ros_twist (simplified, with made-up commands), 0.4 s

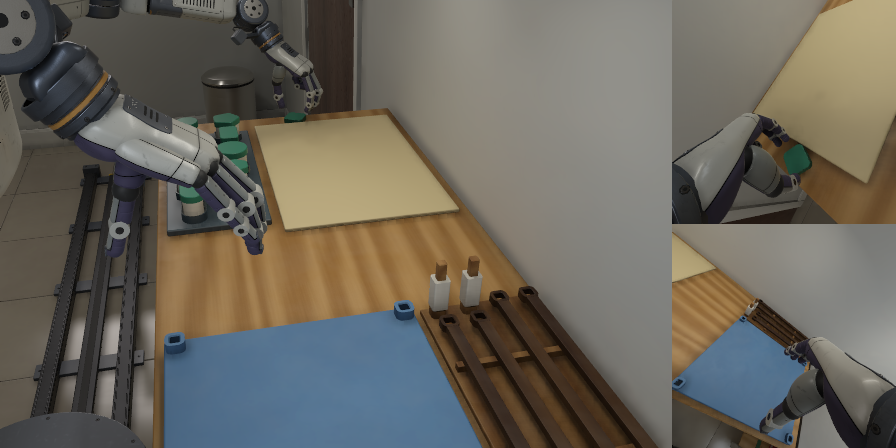R 371 -414 273, 0 0 -100, 100 0 0, 96, tips 15 -12 123, 21 106 124, 4 106 125, -13 107 122, -28 104 102. L 614 505 39, 0 -1 -100, -86 51 0, 51, tips 15 -14 124, 23 -80 125, 6 -80 125, -10 -40 66, -21 -40 59. Base. Camera 397 -931 582, 18 84 -51, 98 -21 -1

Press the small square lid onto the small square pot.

right_twist: {linear: {x: 0.000, y: 0.000, z: 0.000}, angular: {x: 0.00, y: 0.00, z: 0.00}}
right_gripper: {position: 0.096}
right_thumb: {thumb_x: 0.000, thumb_y: 0.000, thumb_z: 0.000}
right_index: {index_x: 0.000, index_y: 0.000, index_z: 0.000}
right_middle: {middle_x: 0.000, middle_y: 0.000, middle_z: 0.000}
right_ring: {ring_x: 0.000, ring_y: 0.000, ring_z: 0.000}
right_little: {little_x: 0.000, little_y: 0.000, little_z: 0.000}
left_twist: {linear: {x: 0.003, y: 0.008, z: -0.007}, angular: {x: 0.00, y: 0.00, z: 0.04}}
left_gripper: {position: 0.051}
left_thumb: {thumb_x: 0.000, thumb_y: 0.000, thumb_z: 0.000}
left_index: {index_x: 0.000, index_y: 0.000, index_z: 0.000}
left_middle: {middle_x: 0.000, middle_y: 0.000, middle_z: 0.000}
left_ring: {ring_x: 0.000, ring_y: 0.000, ring_z: 0.000}
left_little: {little_x: 0.000, little_y: 0.000, little_z: 0.000}
cmd_vel: {linear: {x: 0.000, y: 0.000}, angular: {z: 0.000}}
